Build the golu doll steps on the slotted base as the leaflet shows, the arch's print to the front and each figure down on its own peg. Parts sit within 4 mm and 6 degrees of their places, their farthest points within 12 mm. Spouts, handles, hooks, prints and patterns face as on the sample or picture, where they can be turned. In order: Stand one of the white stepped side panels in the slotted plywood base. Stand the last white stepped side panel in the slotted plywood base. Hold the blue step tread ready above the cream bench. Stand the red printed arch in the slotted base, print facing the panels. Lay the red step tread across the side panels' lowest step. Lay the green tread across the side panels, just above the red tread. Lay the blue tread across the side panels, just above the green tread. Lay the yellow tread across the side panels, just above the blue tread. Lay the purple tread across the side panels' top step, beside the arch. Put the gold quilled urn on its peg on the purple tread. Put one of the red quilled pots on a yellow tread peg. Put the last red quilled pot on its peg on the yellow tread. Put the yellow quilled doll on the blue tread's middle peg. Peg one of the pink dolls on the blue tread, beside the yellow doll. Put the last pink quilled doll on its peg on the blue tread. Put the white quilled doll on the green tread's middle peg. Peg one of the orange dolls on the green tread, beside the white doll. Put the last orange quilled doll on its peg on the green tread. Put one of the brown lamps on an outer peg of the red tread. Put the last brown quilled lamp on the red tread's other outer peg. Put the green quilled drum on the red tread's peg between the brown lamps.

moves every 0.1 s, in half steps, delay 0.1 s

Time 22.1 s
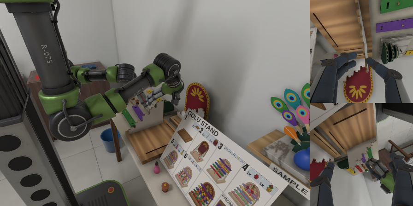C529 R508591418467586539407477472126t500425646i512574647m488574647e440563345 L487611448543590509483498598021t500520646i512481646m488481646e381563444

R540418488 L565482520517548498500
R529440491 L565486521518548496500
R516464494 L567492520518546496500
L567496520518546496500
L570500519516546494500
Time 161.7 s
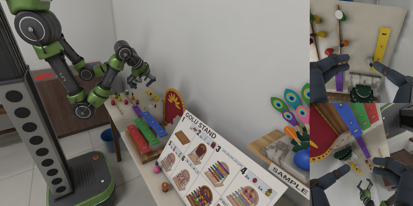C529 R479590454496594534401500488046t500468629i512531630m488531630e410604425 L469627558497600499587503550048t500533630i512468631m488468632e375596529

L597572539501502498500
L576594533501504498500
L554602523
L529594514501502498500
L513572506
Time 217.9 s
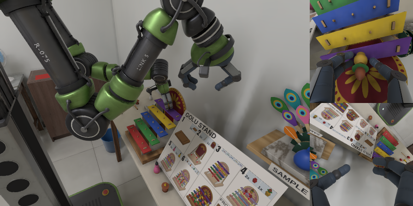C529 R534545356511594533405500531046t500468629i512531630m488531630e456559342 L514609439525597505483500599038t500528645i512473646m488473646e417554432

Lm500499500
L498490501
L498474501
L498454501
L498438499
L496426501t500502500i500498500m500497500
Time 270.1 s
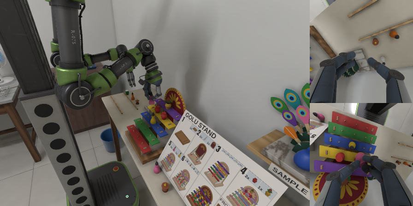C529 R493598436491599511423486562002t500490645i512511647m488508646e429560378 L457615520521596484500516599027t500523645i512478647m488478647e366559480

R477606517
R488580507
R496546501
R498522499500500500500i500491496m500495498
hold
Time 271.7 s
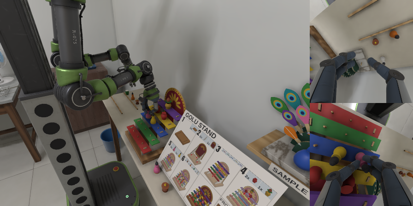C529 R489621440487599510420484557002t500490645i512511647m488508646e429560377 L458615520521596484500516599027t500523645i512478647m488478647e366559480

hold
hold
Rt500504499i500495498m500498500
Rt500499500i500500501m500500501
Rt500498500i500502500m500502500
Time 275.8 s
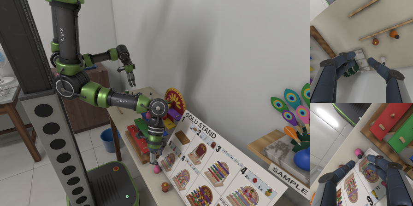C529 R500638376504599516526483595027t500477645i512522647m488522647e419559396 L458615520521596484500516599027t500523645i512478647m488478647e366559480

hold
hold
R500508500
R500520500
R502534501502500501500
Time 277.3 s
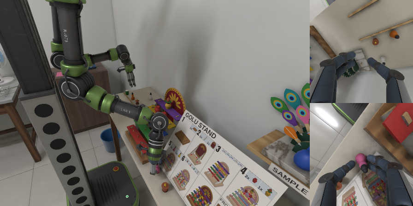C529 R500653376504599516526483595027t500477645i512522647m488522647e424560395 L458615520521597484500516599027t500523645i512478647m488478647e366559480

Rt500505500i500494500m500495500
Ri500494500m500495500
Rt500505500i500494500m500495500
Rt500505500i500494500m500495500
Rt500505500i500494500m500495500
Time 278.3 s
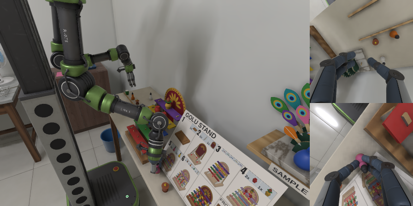C529 R500653376504599516526483595006t500486646i512509647m488510648e424560395 L457615520521596484500516599027t500523645i512478647m488478647e366559480

Rt500509496i500495497m500496497
R498498499t500507497i500496498m500497498
R498484499t500505498m500495498
R498468499
R499444502
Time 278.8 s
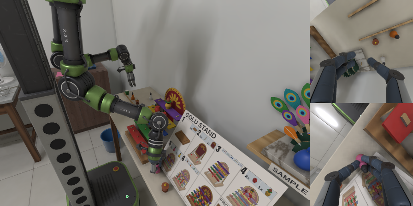C529 R500652376504599516526483595003t500489644i512508646m488511647e424560395 L458615520521597484500516599027t500523645i512478647m488478647e366559480

R501422504501496498500m500494498
R504400516500488500500i500496498
R505386528501480502500
R508382546501468504500t500506498i500495498m500493497
R510386556501460504500m500492497
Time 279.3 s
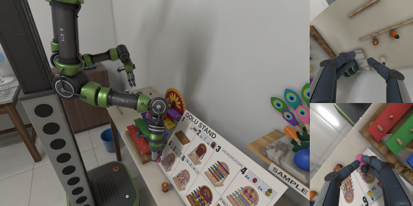C529 R501635379503599516520483597003t500489644i512508646m488511647e419559395 L457615520521596484500516599027t500523645i512478647m488478647e366559480

R510398565501456504500i500495498
R511408567501454504500
R509420567501452502500
R509428569501452502500
R505438568502452501500
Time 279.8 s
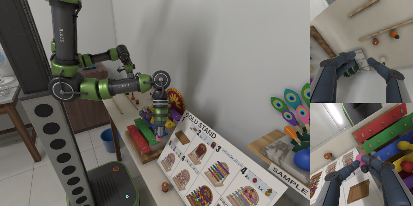C529 R503615392495599516489484598003t500489645i512508646m488511647e418559390 L458615520521597484500516599027t500523645i512478647m488478647e366559480

R503446567502452501500
R499456566502452501500
R499466566501454498500
R497482565501454496500
R494500561503456495500
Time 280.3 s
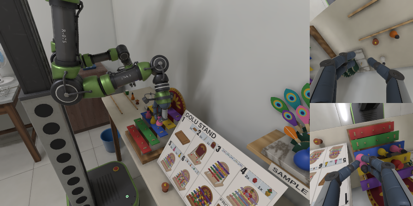C529 R503605405490599513458484589003t500489645i512508646m488511647e421559386 L458615520521597484500516599027t500523645i512478647m488478647e366559480

R492530552503462497500
R494554540505470497500
R493562525502480499500
R497556512
R497536503
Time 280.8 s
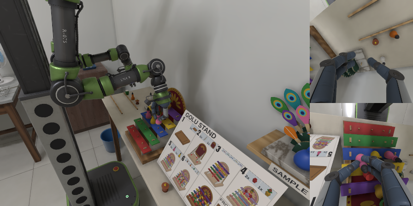C529 R502613414489599512438483577003t500489645i512508646m488511647e421559382 L457615520521596484500516599027t500523645i512478647m488478647e366559480

hold
R498506499
hold
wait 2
R498506499
R498514499
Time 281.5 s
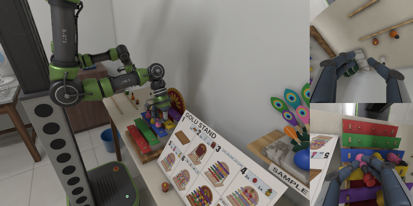C529 R502616415489599513437483576003t500489645i512508646m488511647e420559382 L458615520521596484500516599027t500523645i512478647m488478647e366559480

R498520499
R498522499
R498520499
R498518499m500491496
R498512499
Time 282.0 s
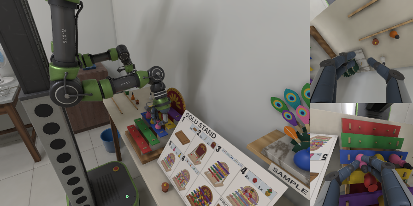C529 R502620415489599513437483576003t500489645i512508646m488511647e420559382 L458615520521596484500516599027t500523645i512478647m488478647e366559480

hold
hold
hold
Rt500503499i500498499m500496498
Rt500501500i500500501m500500501
Rt500498500i500502500m500502500
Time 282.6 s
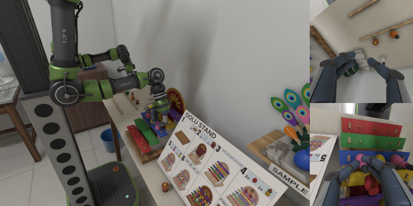C529 R502621415489599513438483576003t500489645i512508646m488511647e421559382 L457615520521596484500516599027t500523645i512478647m488478647e366559480

Rt500497500i500503500m500503500
Rt500496500i500504499m500504499
Rt500492500i500510500m500507499
Rm500506500
Rt500496501
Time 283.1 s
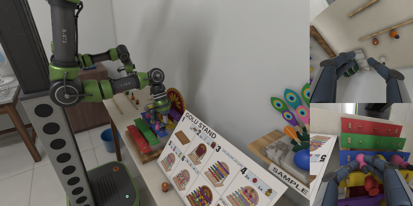C529 R502622415489599513438483576017t500482645i512515646m488517646e420559382 L458615520521596484500516599027t500523645i512478647m488478647e366559480

hold
hold
R498492499 L505500505
R498478499 L516502517499500504500
R498460499 L537504539500502508500
R498444499 L562508562501504513500
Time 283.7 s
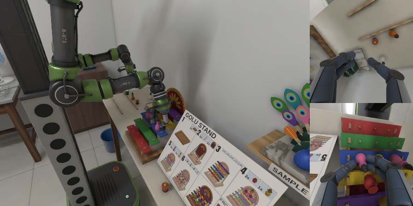C529 R502620415489599513437484576022t500480646i512519646m488520647e420559382 L459615521520597484500517599027t500523645i512478647m488478647e367560480

R500428500 L584514582500504516500
R500416500 L596522596501504519500
R500410500 L598536599501504521500
R498410499 L594552596501504519500
R498428499 L580572581500504516500
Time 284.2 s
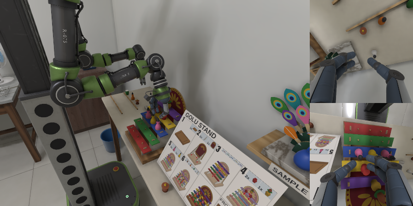C529 R502604415490599513437484576022t500480646i512519646m488520647e421559382 L476620538507598483501517599027t500523645i512478647m488478647e391562490

R496458499 L560592562501502511500
R496492499 L537596539502502507500
R496518499 L518584519
R499526498 L506558508
R499520498 L499532502
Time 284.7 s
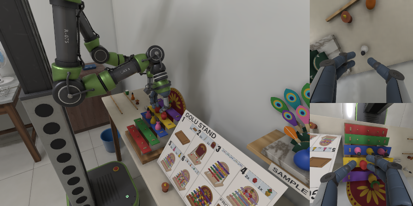C529 R502599415489599513437484576022t500480646i512519646m488520647e422559382 L486637549500599483501517599027t500523645i512478647m488478647e412558501

L498512499500500500500
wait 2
R498500499
L498500499
L501508498
L502518499
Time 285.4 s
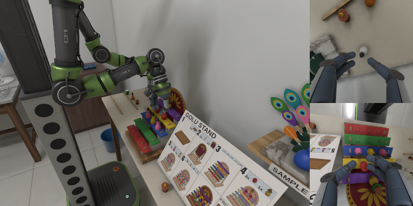C529 R502601415489599513438483576022t500480646i512519646m488520647e422559382 L486640549500599483501517599027t500523645i512478647m488478647e413557502

L502534499
L501544498
L500552500
L498550499
L498542499501500498500
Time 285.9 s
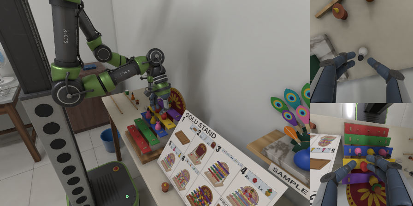C529 R502601415489599513437483576022t500480646i512519646m488520647e422559382 L487647549499599483501517599027t500523645i512478647m488478647e416556504

L498530499
L498518499
hold
hold
hold
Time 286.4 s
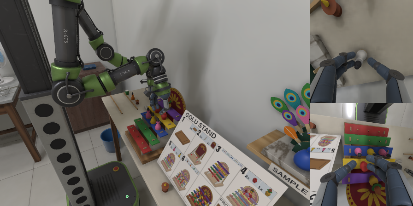C529 R502601415489599513437483576022t500480646i512519646m488520647e421559382 L487653549500599483501517599027t500523645i512478647m488478647e419555505

Lt500496500i500505500m500504500
Li500506500m500505500
Lt500496500i500506500m500505500
Lt500496501i500506500m500505500
Lt500496501i500506500m500505500
Lt500495500i500506500m500505500
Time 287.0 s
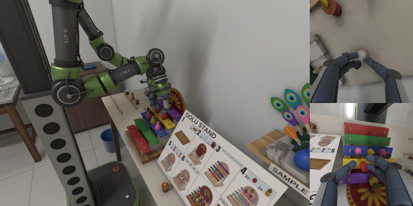C529 R502601415489599513438483576022t500480646i512519646m488520647e421559382 L487653549500599483501517599017t500518645i512485647m488484647e419555505

Lt500494500i500506500m500505500
Lt500494500i500506500m500505500
Lt500499499i500502499m500506499
Lt500500499m500506500
Lt500497499i500503499m500504500
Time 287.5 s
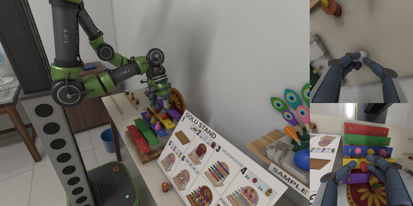C529 R502601415489599513437483576022t500480646i512519646m488520647e421559382 L487653549500599483501517599006t500513646i512490648m488490647e419555505

Lt500493498i500505499m500502499
Lt500490497i500507498m500504497
Lt500492497
L499498498m500505497
L499488498m500506497
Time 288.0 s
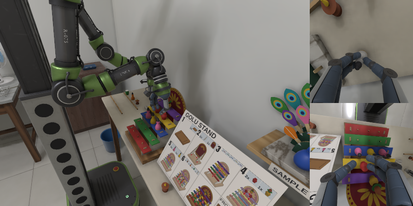C529 R502601415489599513438483576022t500480646i512519646m488520647e422559382 L487653549500599483501517599004t500511646i512491648m488490647e419555505

L498474499
L498452499
L497432497t500495498
L495414486
L495406474
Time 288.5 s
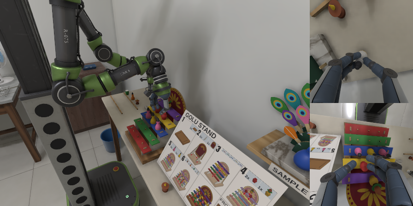C529 R502601415489599513438483576022t500480646i512519646m488520647e422559382 L487647549500599483501517599003t500511645i512491648m488490647e416556504

L490418452
L488438430t500493498i500507497m500507498
L484470405
L484496390t500492497i500509496m500508497
L481516385
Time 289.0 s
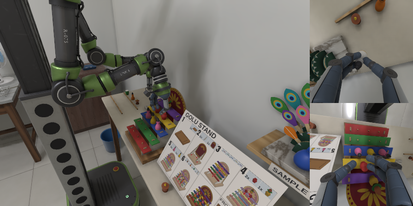C529 R502601415489599513438483576022t500480646i512519646m488520647e422559382 L485632539500599484501516599003t500511646i512491647m488490647e407559497

L483524394
L485524415500500500500
L489520439
L493512465t500492497m500509496
hold
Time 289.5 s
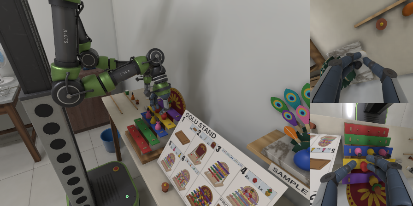C529 R502601415489599513437483576022t500480646i512519646m488520647e422559382 L482636519500599484501516599003t500511645i512492647m488490647e400561491

hold
hold
hold
B497498500
B487492499
B473484499
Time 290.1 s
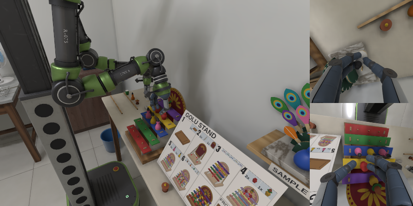C529 R502601415489599513438483576022t500480646i512519646m488520647e421559382 L482637517500599484501516599002t500511646i512492647m488490647e399561491

B461476498
R490498485502500499500 B453471498
B451469497
R499500496 B453471498
B461476498
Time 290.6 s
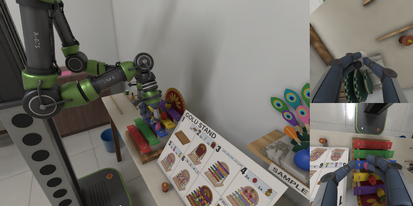C529 R490601393490599513438483577022t500480646i512519646m488520647e409559361 L471637496500599484502516599002t500511646i512492647m488490647e388561470

B473483499
B488492499
hold
hold
hold
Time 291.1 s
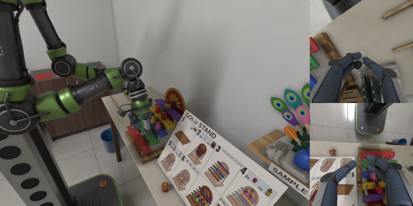C529 R484601380490599513438483577022t500480646i512519646m488520647e403559349 L465637483500599484502516599002t500511646i512492647m488490647e382561458

hold
hold
R494488492 L498486483i500508497m500510495 B500500500
R499478498 L503478472500498500500
R501462502 L513464452498494499500
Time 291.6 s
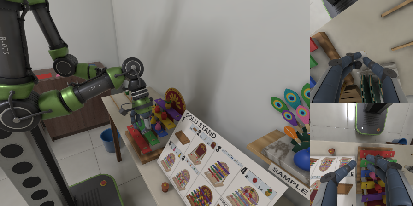C529 R484601381490599513438483577022t500480646i512519646m488520647e403559349 L465637483500599484502516599002t500511646i512492647m488490647e382561458

R503452505 L518450432497492497500
R499452502 L520436410497490497500
R496460499 L520428396497488497500
R495474497 L522428386497488497500
L527430385497488497500
